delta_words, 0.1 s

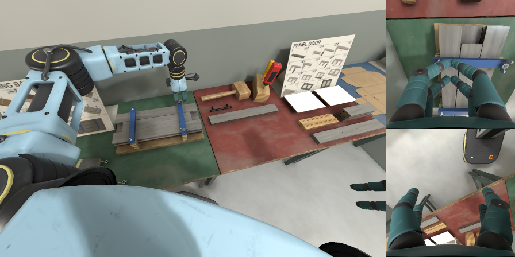R 439 322 6, 0 100 0, -96 0 27, 112, tips 19 -66 131, 19 66 131, -19 66 131, -19 -66 131. L -64 458 451, 0 100 -1, 21 -1 -98, 0, tips 19 7 131, 19 -8 131, -19 -7 131, -19 7 131. Base. Head 16 58. Camera 613, 0 85 53, 100 0 0

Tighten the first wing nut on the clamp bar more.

R right 0 tipaway 0i500500500r500500500 L left 5 down 7 away 31 ccw 29t500495497i500508496m500509496r500492496 B500500500
